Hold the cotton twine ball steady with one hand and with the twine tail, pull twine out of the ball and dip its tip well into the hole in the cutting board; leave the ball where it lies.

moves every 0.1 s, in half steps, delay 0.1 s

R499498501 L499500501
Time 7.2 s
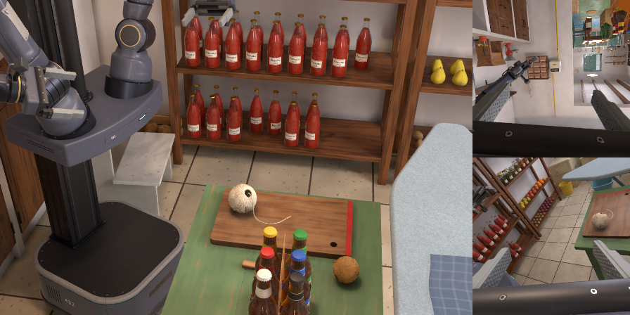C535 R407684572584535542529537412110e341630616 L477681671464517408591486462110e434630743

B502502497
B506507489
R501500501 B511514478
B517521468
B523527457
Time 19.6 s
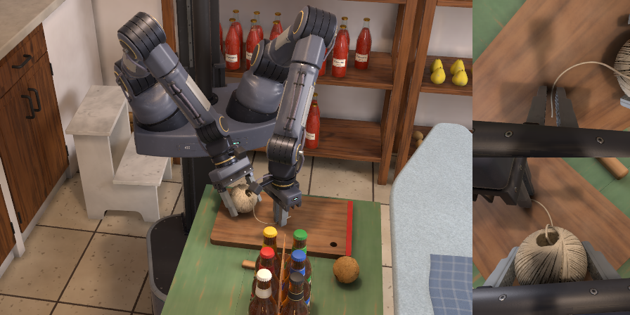C535 R509769568539582458427500431079e446654590 L530773558500600500448500585012e550656607

L499500501500500500497
hold
L499500501500500500497
hold
hold
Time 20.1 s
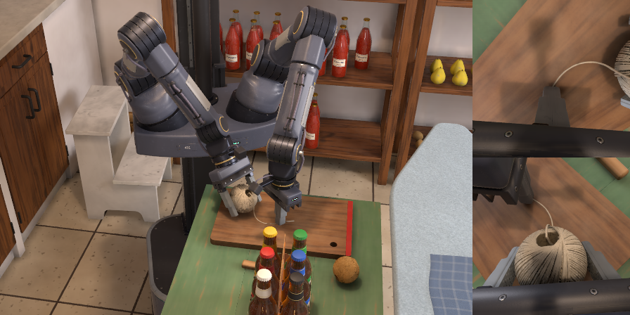C535 R509769568539582458427500431079e446654590 L530773558500600500448500585000e550656607

hold
hold
L500494503499512501500
L501488501497526500500
L504482498499540499500
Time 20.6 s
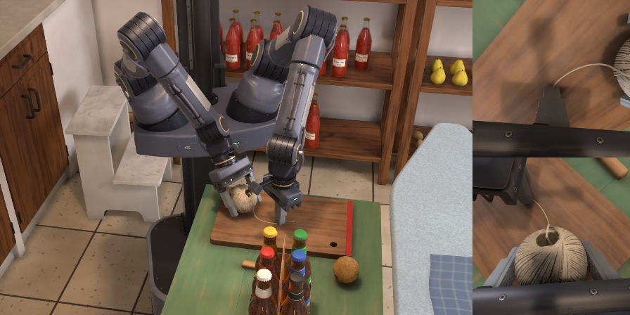C535 R509769568539582458427500431079e446654590 L531772558500600500453500588000e552656608

L507478498500550500500
L514474494500554500500
L522472488500554500500
L533468479500554503500
L546466472500554506500
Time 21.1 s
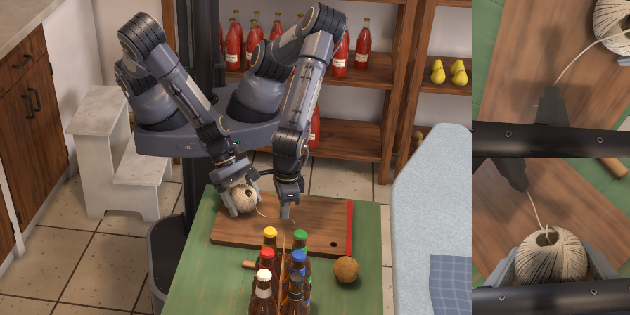C535 R509769568539582458427500431079e446654590 L534766556500600500497500600000e559656611

L559468465502556507500
L568470460502554507500
L574478457502536504500
L575484456500518503500
L572492456
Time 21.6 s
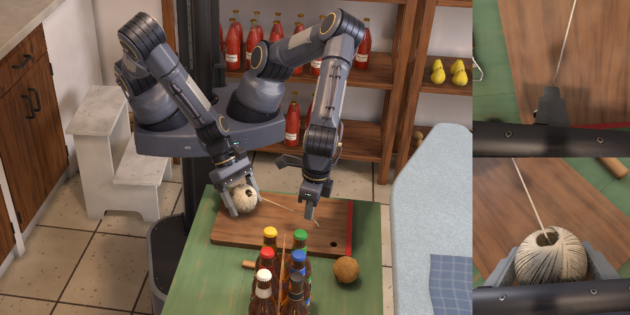C535 R509769568539582458427500431079e446654590 L552759545494600502538500593000e570663611

L577496454
L578498453500500500500
L575498453500500503500
L577500454
L571500457500496503500
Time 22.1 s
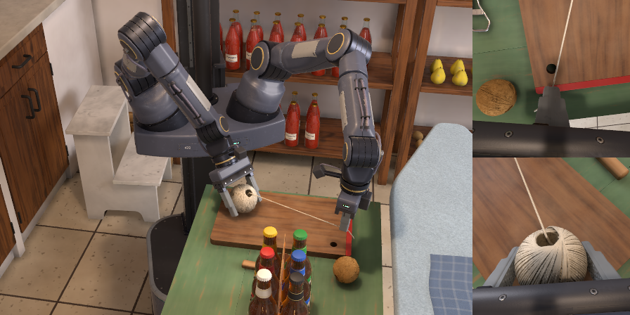C535 R509769568539582458427500431079e446654590 L572758532492600503539500592000e573677605

L550498468500484506500
L519498483499472510500
L491498497497460511500
L473498508498450514500
L465496511498448517500
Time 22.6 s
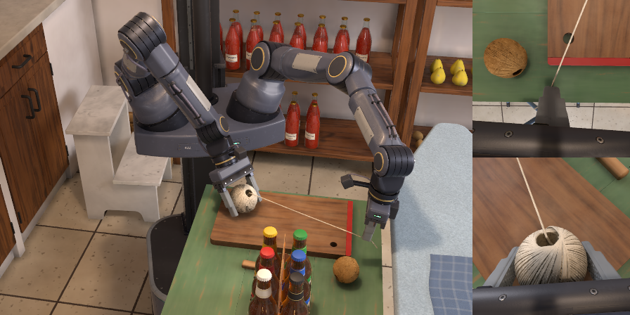C535 R509769568539582458427500431079e446654590 L579759527484599500517503599000e575683603

L464496512498446520500
L465498511499448518500
L466498509499448518500
L469500509498448517500
L472502509496448518500
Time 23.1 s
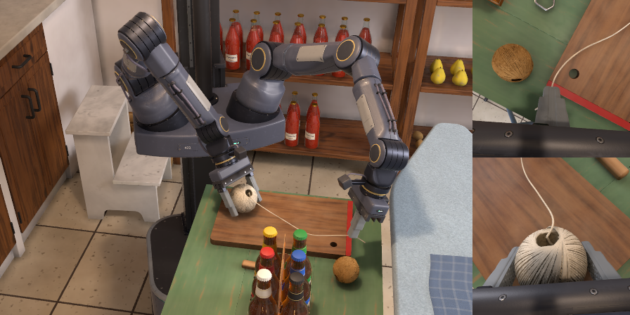C535 R509769568539582458427500431079e446654590 L570759529470595487468503595000e580675611

L468504511489456526500
L462508511481464532500
L464512512474470536500
L468512511473474535500
L476510508477478530500
